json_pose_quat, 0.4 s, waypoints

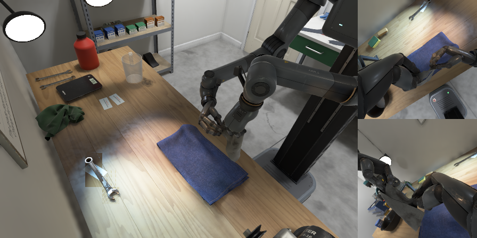R 605 -115 198, -3 99 -17, 100 3 0, 0, tips 14 40 123, 24 51 125, 6 52 125, -13 47 121. L 598 -50 281, -58 -12 -80, -81 2 58, 0, tips 16 -49 119, 24 -57 125, 6 -57 125, -13 -51 121. Base. Camera 1070 255 829, -41 -57 -71, -83 56 3
{"right": {"position": [0.605, -0.115, 0.198], "rotation": [0.462, -0.534, -0.547, -0.449], "gripper": 0.000, "thumb": [0.014, 0.040, 0.123], "index": [0.024, 0.051, 0.125], "middle": [0.006, 0.052, 0.125], "ring": [-0.013, 0.047, 0.121]}, "left": {"position": [0.598, -0.050, 0.281], "rotation": [0.258, 0.678, -0.665, -0.176], "gripper": 0.000, "thumb": [0.016, -0.049, 0.119], "index": [0.024, -0.057, 0.125], "middle": [0.006, -0.057, 0.125], "ring": [-0.013, -0.051, 0.121]}, "base": [0.000, 0.000, 0.000]}

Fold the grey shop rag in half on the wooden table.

{"right": {"position": [0.601, -0.113, 0.215], "rotation": [0.424, -0.563, -0.577, -0.412], "thumb": [0.022, 0.076, 0.103], "index": [0.022, 0.027, 0.113], "middle": [0.006, 0.040, 0.118], "ring": [-0.012, 0.047, 0.121]}, "left": {"position": [0.595, -0.034, 0.278], "rotation": [0.265, 0.686, -0.673, -0.075], "thumb": [0.021, -0.070, 0.107], "index": [0.022, -0.035, 0.115], "middle": [0.006, -0.047, 0.119]}}
